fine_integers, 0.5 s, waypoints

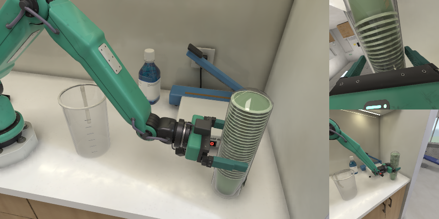R 678 -11 163, 100 -2 -7, 2 100 4, 110. Camera 566 -431 553, -13 79 -59, 98 18 3
67812,-1116,16342,456,16396,174,10978

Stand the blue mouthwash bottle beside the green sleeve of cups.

58477,3456,20956,-373,20111,498,10978
